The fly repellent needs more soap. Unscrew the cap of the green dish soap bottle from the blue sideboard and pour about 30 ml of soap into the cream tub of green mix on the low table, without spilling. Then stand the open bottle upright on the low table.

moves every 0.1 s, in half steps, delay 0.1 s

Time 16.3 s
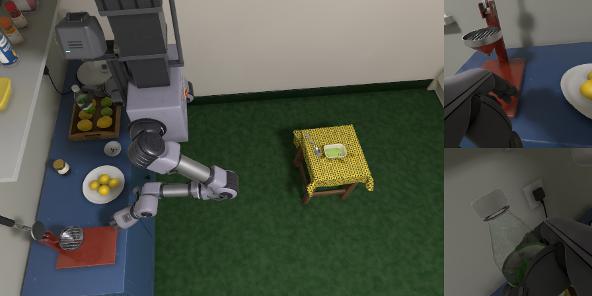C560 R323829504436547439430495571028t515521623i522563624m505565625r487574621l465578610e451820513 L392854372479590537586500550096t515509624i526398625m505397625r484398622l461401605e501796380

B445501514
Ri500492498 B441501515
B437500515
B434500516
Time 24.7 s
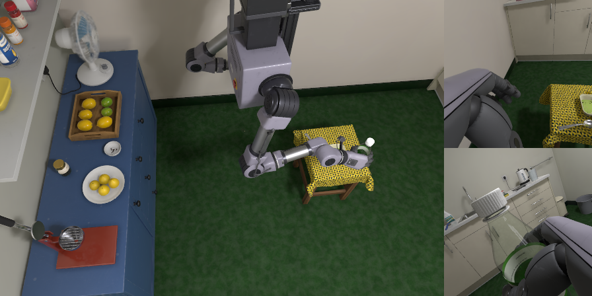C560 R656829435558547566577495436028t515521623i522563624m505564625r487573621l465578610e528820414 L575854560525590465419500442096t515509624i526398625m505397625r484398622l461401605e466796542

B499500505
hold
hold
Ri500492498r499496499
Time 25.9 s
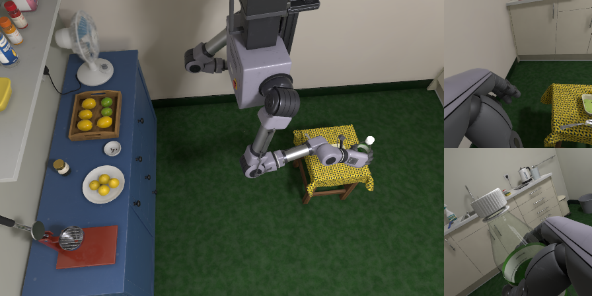C560 R656829437558547567577495437029t515521623i522564624m505564625r487573621l465578610e529820413 L573854560525590466419500441096t515509624i526398625m505397625r484398622l461401605e464796541

R500504500i500492498r499496499 L500506500
R500512500i500492498r499496499e500512498 L500514500e500514500
R500520500i500493499r499496499e500524498 L500520500e500524500
R500526498i501493499r499496499e501530498 L500524500e498530500
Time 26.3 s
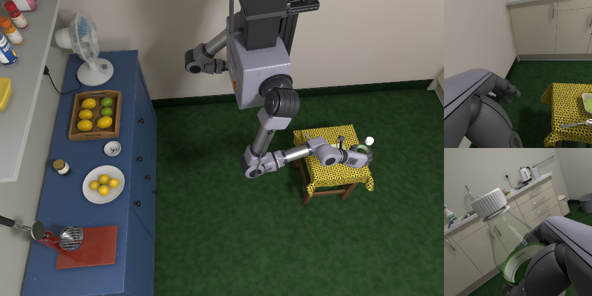C560 R656831437557547567577495437028t515521623i522563624m505564625r487573620l465578610e528821414 L573856560525591466419500441096t515509624i526398625m505397625r484398622l461401605e464797541

R500530500i500493499r499496499e500532498 L500530500e500532500
R500536500i500492498r499496499e500538500 L502538500e500538500
R500542500i500492498r499496499e500542500 L502546500e502542500
R502548500i500492498r499496499e500542500 L500550500e501544498
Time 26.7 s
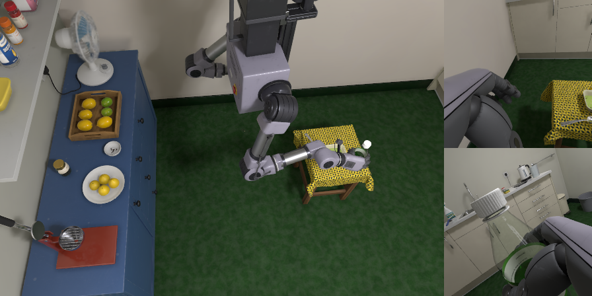C560 R656839437557547567577495437029t515521623i522564624m505564625r487573620l465578610e528828414 L574864560525590466419500441096t515509624i526398625m505397625r484398622l461401605e464804541

R500550500i500493498r499496499e500542500 L500550500e501544498
R500546500i501493499r499496499e500542500 L500546500e502544500
R500540500i501493499r499496499e500542498 L500540500e500542500
R500540500t502522495i501493499r499496499e500542498 L500542500e500542500
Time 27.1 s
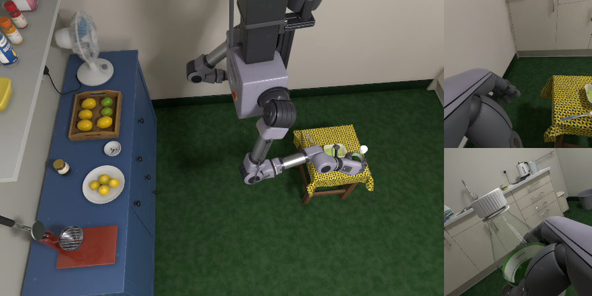C560 R656850437557547567577495437029t515521623i522564624m505564625r487573620l465578610e528837414 L573875560525591466419500441096t515509624i526398625m505397625r484398622l461401605e465814540

R500540500i500492498r499496499e500540498 L500542500e500542500
R500538498i500492498r499496499e500540498 L500538500e500540500
R500540500i500492498r499496499e500542498 L500540500e500542500
R500540500i501493499r499496499e500542500 L502542500e500542500
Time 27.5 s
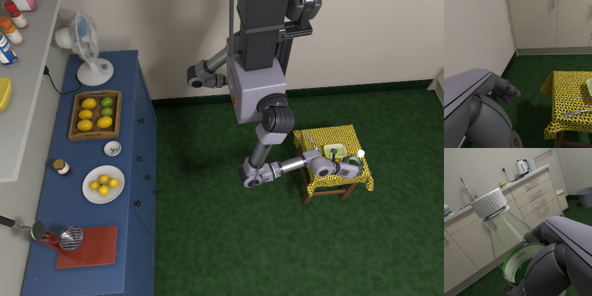C560 R656859437558547567577495437028t515521623i522564624m505564625r487573620l465578610e528846414 L573884560525590466419500441096t515509624i526398625m505397625r484398622l461401605e465823540

R502538500i501493499r499496499e502540500 L502540500e500542500
R502536500i501493499r499496499e501540498 L500538500e500540500
R500540500i500492498r499496499e500540498 L500542500e500540500
R500540500i500491498r499496499e500540500 L500542500e500540500
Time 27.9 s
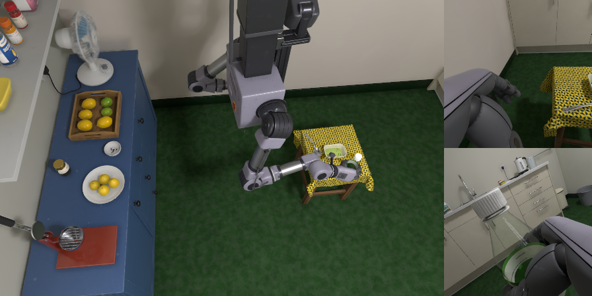C560 R656868437557547567577495437028t515521623i522564625m505564625r487573620l465578610e528856414 L573893560525590466419500441096t515509624i526398625m505397625r484398622l461401605e465832540

R500540500i500491498r499496499e500540498 L500540500e500540500
R500538500i501492498r499496499e500542498 L500540500e500540500
R500540498i501492498r499496499e500540498 L500542500e500542498
R500542498i501492499r499496500e500542498 L500542500e500542500
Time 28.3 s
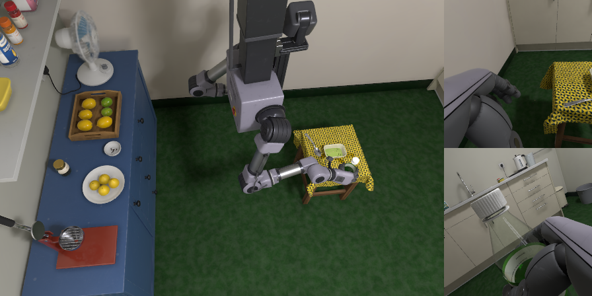C560 R656877437558547567577495437028t515521623i522563624m505564625r487573620l465578610e528864414 L573902560525590466419500441096t515509624i526398625m505397625r484398622l461401605e465841540

R500540500i501493499r499496500e500542500 L502540500e500542500
R500536500i501493499r499496499e500540500 L502536500e500540500
R502538500i500491498r499496499e500540500 L500540500e500540498
R502540500i500491498r499496499e500542500 L500542500e500540500
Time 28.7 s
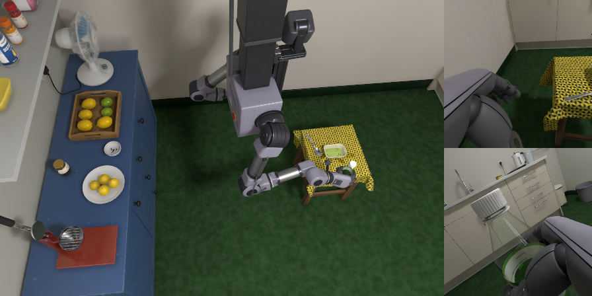C560 R656886437558547567577495437028t514521623i522564625m505564625r487573621l465578610e528873414 L574910560525590466419500441096t515509624i526398625m505397625r484398622l461401605e465850540

R500538500i500491498r499496499e500540500 L500540500e500540500
R500538500i501492498r499496499e500540498 L500540500e500540500
R500540500i501492498r499496499e500540498 L500540500e500540500
R500538500i501492498r499496499e500540498 L500538500e500540500
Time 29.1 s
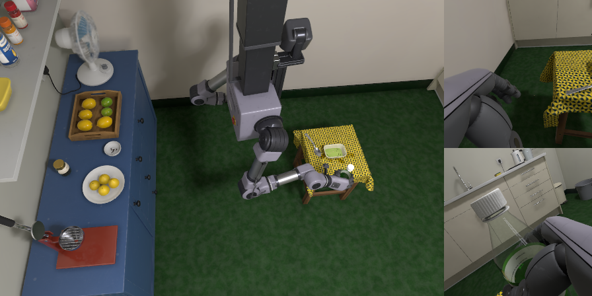C560 R656895437557547567577495437028t514521623i522564624m505564625r487573620l465578610e528882414 L573920560525591466419500441096t515509624i526398625m505397625r484398622l461401605e465859540

R500542500t503522496i501493499r499496499e500542500 L502542500e500542500
R500540500i501493499r499496499e500540498 L502542500e500542500
R500538498i501493499r499496499e500540498 L500540500e500540500
R500538498i501492498r499496499e500540498 L500538500e500540500
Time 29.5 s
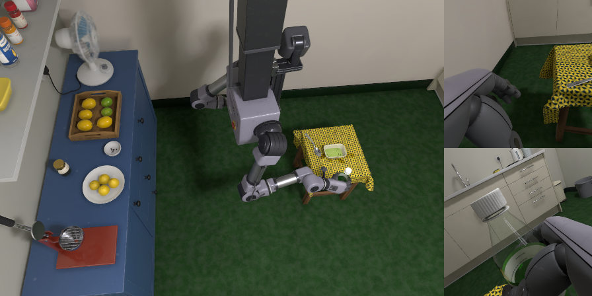C560 R656904437557547567577495437029t515521623i522564625m505564625r487573620l465578610e528891414 L574929560525590466419500441096t515509624i526398625m505397625r484398622l461401605e465868540

R500538500i501491498r499496499e500540500 L500538500e500540500
R500540500i501492498r498496500e500540500 L500540500e500540498
R502538500i501492498r498496500e502540500 L500540500e500540498
R502540500i501492498r498496499e502542500 L500542500e500542500
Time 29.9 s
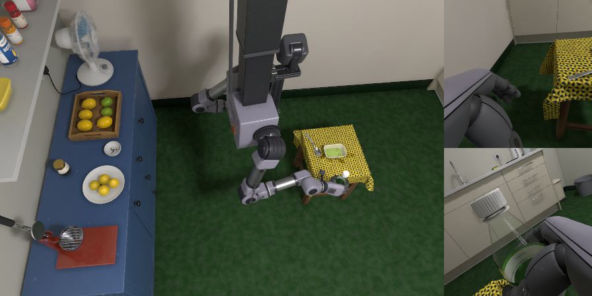C560 R656912437558547567577495437029t515520623i522564624m505564625r487573621l465578610e528900414 L573937560525591466419500441096t515509624i526398625m505397625r484398622l461401605e465877540

R500538500i501493499r499496499e500542498 L502540500e500542500
R500532500i501493499r498496499e500540498 L502534500e498540500
R500526500i501493499r498496499e501538496 L500526500e497536503
R500520500i501492498r498496499e501528498 L500522500e499526502
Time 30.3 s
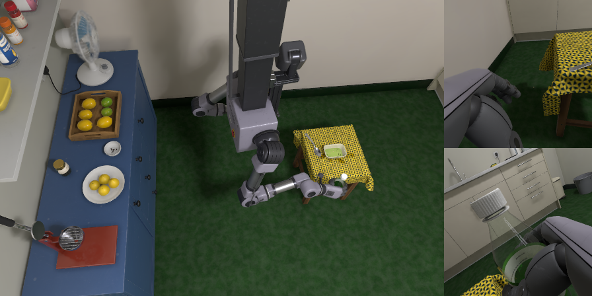C560 R656920437558547567577495437029t515520623i522564625m505564625r487573621l465578610e528909414 L574945560525590466419500441096t515509624i526398625m505397625r484398622l461401605e465886540

R500512500i501492498r498496499e500516500 L500514500e500514500
R502506500i501492498r498496499
Ri501493498r498496499
Ri501493499r498496499
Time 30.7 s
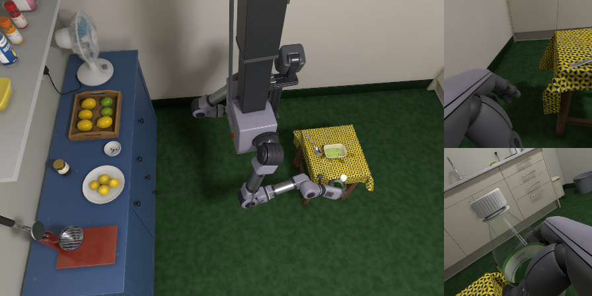C560 R656923437558547567577495437028t515520623i522563624m505564625r487573620l465578610e529914414 L573947560525590466419500441096t515509624i526398625m505397625r484398622l461401605e464889541

R500500498i501493499r498496499
Ri501493499r498496500
Ri501491498r498497500
R500500500i500491498r498496499
Ri501491498r498496499 Lt500501500i500498500m500499500r501512500l501503502
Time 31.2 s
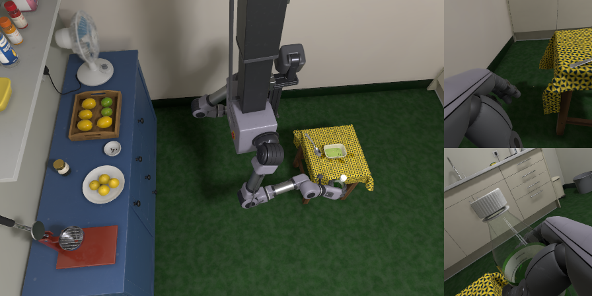C560 R656923437558547567577495437029t515521623i522564624m505564625r487573621l465578610e529913413 L573948560525590466419500441096t515509624i526398625m505397625r484398622l461401605e464889541

Ri501492498r498496499 Lt500502500i500497500m500498500r503537492l505525505
Ri501492498r498496499 Lt500503499i500497499m500497500r505559465l511553492
Ri501492498r498496499 Lm500497500r503548449l511558464
Ri501493499r498496499 Ll506535452
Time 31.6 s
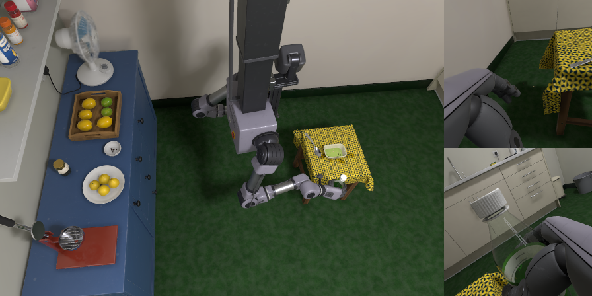C560 R656923437558547567577495437028t515521623i522563624m505564625r487573620l465578610e529913413 L573948560525590466419500441096t515510623i526396625m505396626r488437612l467428609e464889541

Ri501493499r498496499 Ll501510466
Ri501493499r498496499 Lr500501493
Ri501492498r498497500 Lr500499495l500499496
Ri501491498r498497500 Ll500499497
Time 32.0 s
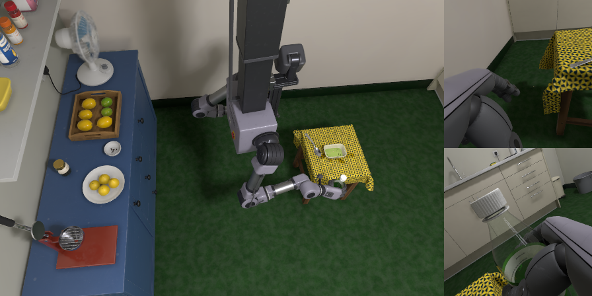C560 R656923437558547567577495437029t515521623i522564625m505564625r487573620l465578610e528913413 L573948560525590466419500441096t515512623i526394624m505394626r489461570l473464563e464889541

Ri501491498r498497500
Ri501492498r498496499
R505498505498498500500i501492498r498496499 L508498500500502498500t500493502i499505501m500502500
R520498524492490500500i501492498r498496499 L529486499501508496500t500489502i499509501m500506500
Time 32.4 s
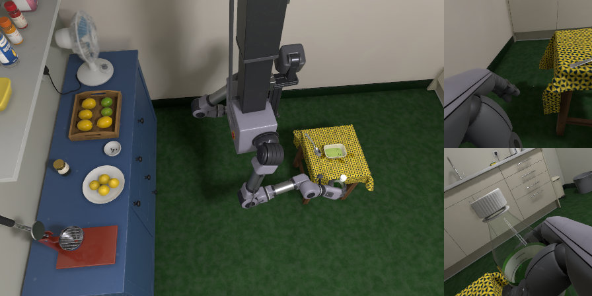C560 R656923437558547567577495437029t515521623i522564624m505564625r487573621l465578610e528913413 L573948560525590466419500441096t515512623i526394624m505394626r489460566l473463560e464889541

R538498546488482501500i501493499r498496499 L554472501502514493500t500487501i499511501m500509500
R555498563484476502500i501493499r498496499 L577460502503518489500t500488500i499510500m500511500
R561496569482472500500i501493499r498496499 L587454501503522487500t500491500i499510500m500511500
R561494573480470501500i501492498r498497499 L589452501503524487500t500491500i499511500m500511500
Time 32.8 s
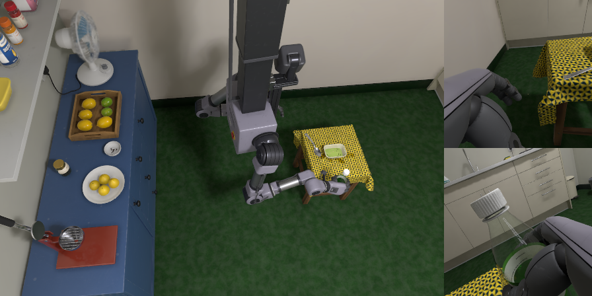C560 R663923446549553569584491447029t515521623i522564624m505564625r487573620l465578610e538917421 L584942560527590465414505448079t515498625i525407626m505403625r489460566l473463560e471896545

R560496576478470501500i501491498r498497499 L589452501505524486500t500493500i499511500m500511500
R561496580478470501500i501491498r498497500 L589452501505524486500i499510500m500511500
R561496582480470501500i501492498r498497500 L591452500502524485500t500496500i500504500m500505500
R560496582480470501500i501492498r498497500 L591452500502524485500t500497500i500503500m500505500
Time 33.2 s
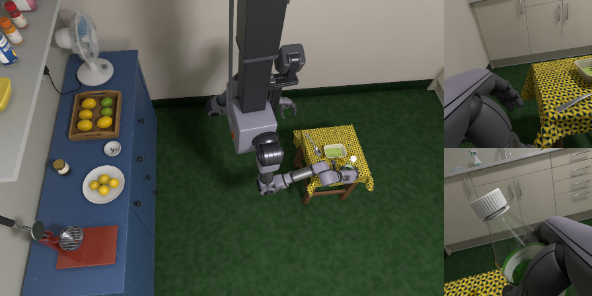C560 R676923463533564569594485469029t515521623i522564624m505564625r487573620l465578610e558918435 L603932560529588463408516465056t515489625i523420626m505417626r489460566l473463560e487907555

R556498585480470503500i501492498r498496499 L588452499503524487500t500497500m500504500
R553496590480472503500i501493499r498496499 L588450497503524487500t500497500
R551496590482474500500i501493499r498496499 L588450499504526484500t500495499i500503499m500502499l500500499
R548496593482474500500i501493499r498496499 L588450499504526484500t500500499i500500499
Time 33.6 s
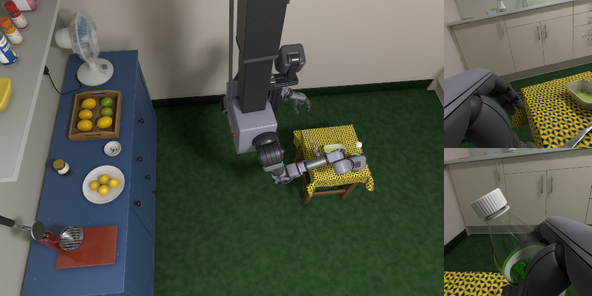C560 R687923482517574565598483493028t515520623i522563624m505564625r487573621l465578610e576913449 L623921559531586459405526483048t515486625i523423626m505422626r489460566l473463560e509913564

R543498592482476500500i501492498r498497499 L586450497504526484500t500499500i500499500
R542496593484478500500i501491498r498497499 L585450495504526484500m500500501
R542496595484478500500i501491498r498497500 L587448495504528483500l500500501
R542496593484478500500i501492498r498497500 L587448495504528483500
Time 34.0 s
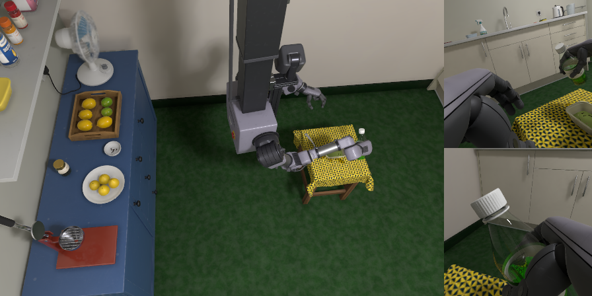C560 R697923502505582557598484514029t515520623i522564624m505564625r487573620l465578610e591902462 L642910559532584456407537504046t515484624i523422625m505423625r489460566l473463559e532914569

R538496585485480499500i501492498r498497500 L587450495504528484500
R531498575488482501500i501492498r498496499 L587448493504528484500
R526498564490484500500i501493499r498496499 L584448491504528483500
R523498550492488500500i501493499r498496499 L586450491504530483500
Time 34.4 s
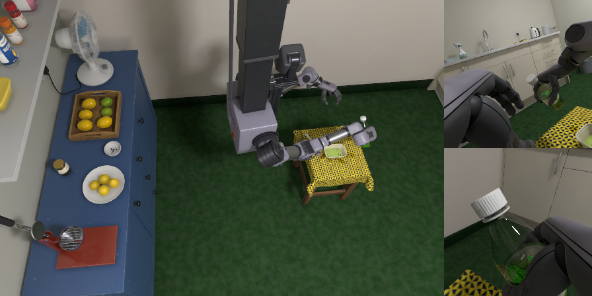C560 R704923521496588548594487531028t515521623i522563624m505564625r487573621l465578610e605887470 L661899557532582452416547525046t515484624i523422625m505423626r489460566l473463560e556908571

R517498535494492500500i501493498r498496499 L588454490504530483500
R508498517i501491498r498497499 L587458487504530483500
R503498503i501492498r498497499 L581470484506530482500
Ri501493499r498497500 L573486478506530482500
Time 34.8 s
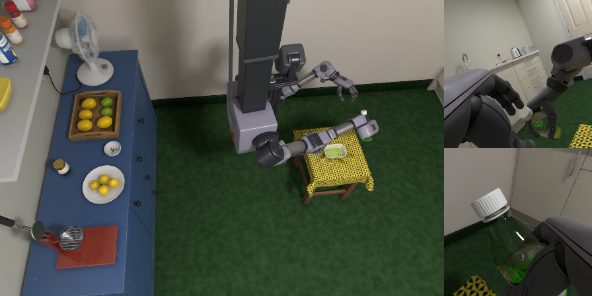C560 R708923529493590543592489539028t515521623i522563624m505564625r487573620l465578610e613876473 L680888555530579447431557545046t515484624i523422625m505423626r489460566l473463560e579896571

Ri501492498r498497500 L564500474504526483500
Ri501492498r498497500 L551516471504522484500
Ri501492498r498496499 L538526472503520489500
Ri501493499r498496499 L529528474504516491500
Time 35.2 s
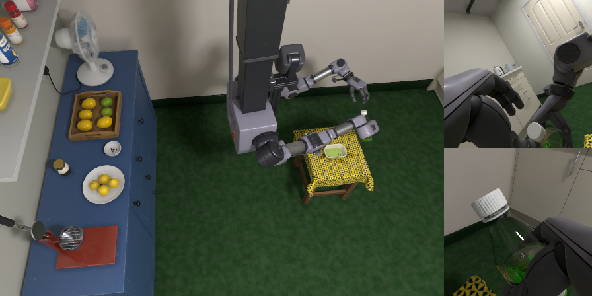C560 R708923529493590543592489538028t515521623i522563624m505564625r487573621l465578610e613876473 L694888549529577443449563559046t515484624i523422625m505423626r489460566l473463560e595881568

Ri501493499r498496499 L520520481502510493500
R502498500498500499500i501492499r498496499 L510512491501504498500
Ri501491498r498497499
Ri500491498r498497499
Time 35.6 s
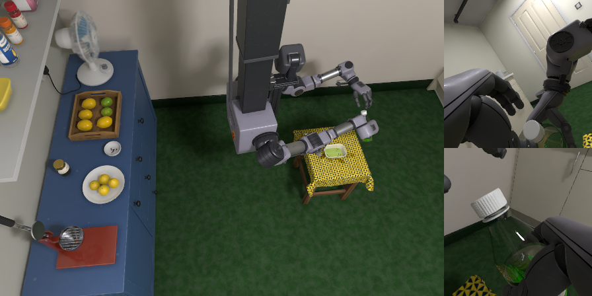C560 R708923529493590543592489538029t515521623i522564624m505564625r487573621l465578610e613876473 L699892544527576441458564564046t515484624i523422625m505423626r489460566l473463560e602872565

R500498500500500500500i501491498r498497500
Ri501492498r498497500 L501502498
Ri501492498r498497500 L504512491
Ri501492498r498496499 L509522485
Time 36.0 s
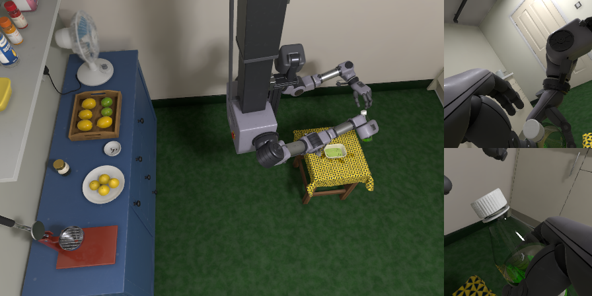C560 R708923529493590543592489538029t515520623i522564624m505564625r487573621l465578610e613876473 L699892544527577442458564564046t515484624i523422625m505423626r489460566l473463560e602872565

Ri501492498r498496499 L510524483
Ri501493498r498496499 L510522483t500498500i500502500m500502500
Rt502522495i501493498r498497499 L507520486t500496500m500503499l500500499
Ri501493499r498497499 L506514490t500499500i500501500m500501500
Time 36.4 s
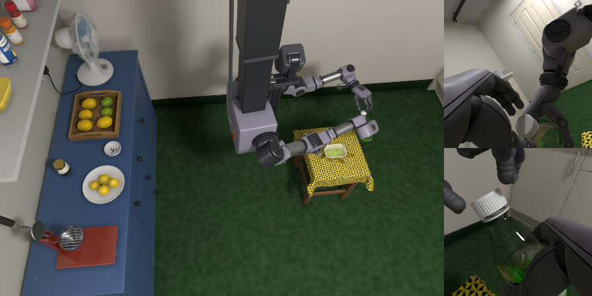C560 R708923529493590543592489538028t515520623i522563624m505564625r487573621l465578610e613876473 L701897541527577442458564564045t515483624i523423625m505423626r489460566l473463560e603870563

Ri501493499r498496499 L503506495i500501500
Ri501493499r498497500 Lt500501500
Rt502521496i500491498r498497500
Ri500491498r498497500 Lt500498500i500502500m500503500
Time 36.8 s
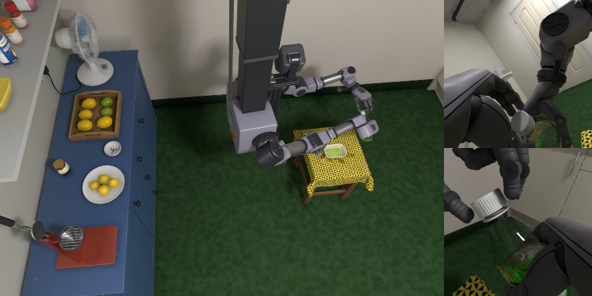C560 R708923529493590543592489538028t515521623i522564624m505564625r487573621l465578610e613876473 L701899540527577442458564564042t515482624i523424625m505425626r489460566l473463559e604869563

Ri500491498r498496499 Lt500495500i500505500m500506500
Ri501492498r498496499
Ri501492498r498496499 Lt500495500i500505500m500506500
Ri501492498r498497499 Lt500496500i500505500m500506500
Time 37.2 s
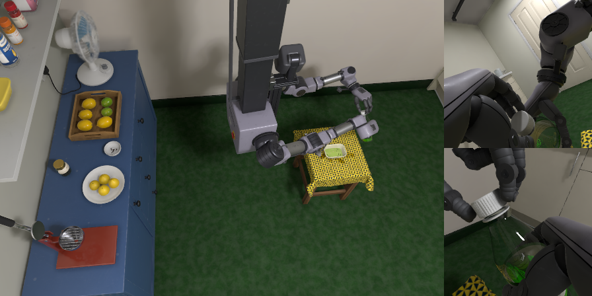C560 R708923529493590543592489538028t515521623i522563624m505564625r487573621l465578610e613876473 L701899540527577442458564564033t515478624i523429625m505430626r489460566l473463559e604869562

Ri501493499r498497499 Lt500496500i500505500m500506500
Ri501493499r498497499 Lt500496500i500505500m500506500
Ri501492499r498497500 Lt500495500i500501500m500501499
Ri500491498r498497500 Lt501490497i500505498m500506497r500500499
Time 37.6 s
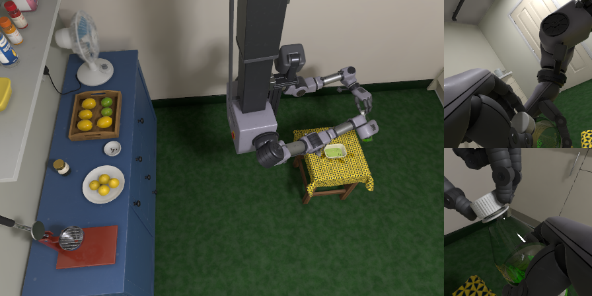C560 R708923529493590543592489538029t515521623i522564624m505564625r487573620l465578610e613876473 L701899540527577442458564564025t515475625i522433626m505435626r489460566l473463559e604869562

Ri500491498r498497500 Lt502475491i499512496m500512494r500500497l500500498
Ri500491498r498496499 Lt504464484i498520493m500519491
Ri501491498r498496499 Lt504464484m500519491r500500497l500500497
Ri501491498r498496499 Li498521493m500520491r500500497
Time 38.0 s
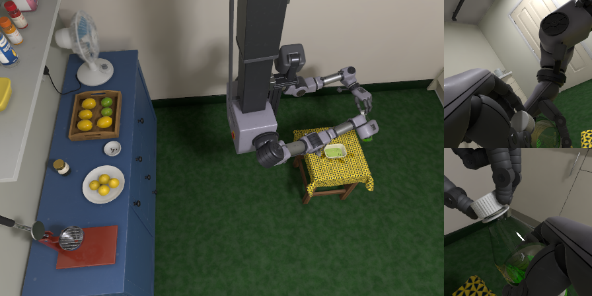C560 R708923529493590543592489538029t515521623i522564624m505564625r487573621l465578610e613876473 L701899539527577442458564564021t514471624i522433625m505436625r489460563l473463557e604869562

Ri501492498r498497500 Lm500519491l500500498
Ri501492498r498497500 Lr500500497l500500498
Ri501492498r498497499 Lt506465484r500499497l500500498
Ri501492498r498496499
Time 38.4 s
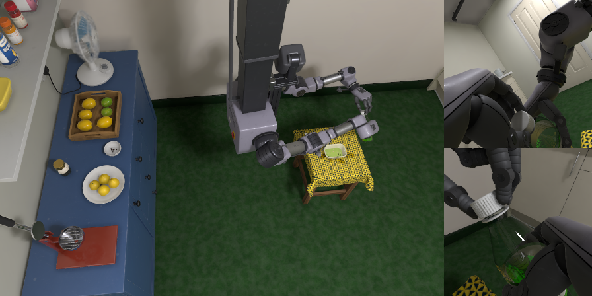C560 R708923529493590543592489538028t515521623i522563624m505564625r487573621l465578610e613876473 L701899539527577442458564564021t514471624i522434625m505436625r489460560l473463555e604869562

Ri501492498r498496499 Lr500499497l500499498
Ri501493499r498497500
Ri501493499r498497500 L502500501
Ri501493499r498496499 Lr500499499l500499499
Ri501491498r498496499 L502498501
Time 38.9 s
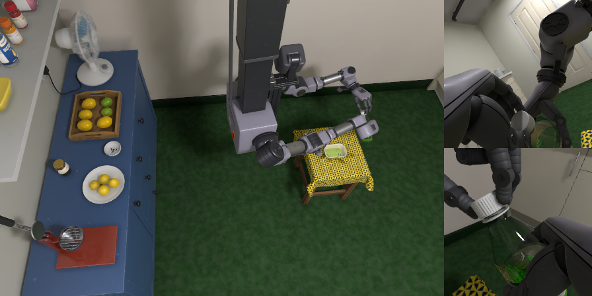C560 R708923529493590543592489538029t515521623i522564624m505564625r487573621l465578610e613876473 L701899539527577442458564564021t514471624i522434625m505436625r488459557l473462552e604869563

Ri500491498r498496499
Ri500491498r498497499 Lr500499500l500499499
Ri501491498r498497499
Ri501491498r498497500 L500500502498492507500
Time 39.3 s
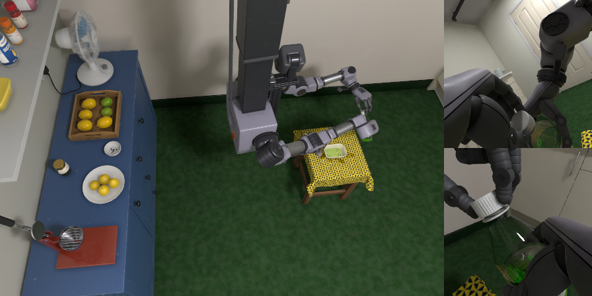C560 R708923529493590543592489538028t515521623i522564624m505564625r487573621l465578610e613876473 L701899540527577442458564564021t514471624i522434625m505436625r488458556l472461552e604869563

Ri501491498r498497500 L500500502494480516500
R500500498i501491498r498497500 L500500500487460530500
Ri500491498r498497499 L498500500480442544500
Rt501522496i500491498r498497499 L498500500474428554500t509464484
